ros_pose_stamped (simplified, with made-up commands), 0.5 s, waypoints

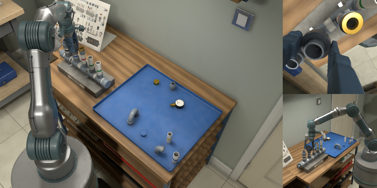R 478 389 205, 0 0 -100, -81 -58 0, 55. Base. Camera -138 -607 1209, 48 40 -78, 65 -76 1
pose: {position: {x: 0.4783, y: 0.3895, z: 0.2051}, orientation: {x: 0.889, y: -0.458, z: 0.002, w: 0.000}}
gripper: {position: 0.0550}
base: {forward: 0.0000, left: 0.0000, turn_left: 0.000}

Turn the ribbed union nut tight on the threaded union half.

pose: {position: {x: 0.4739, y: 0.4035, z: 0.2046}, orientation: {x: 0.736, y: -0.677, z: 0.000, w: 0.001}}
gripper: {position: 0.0543}
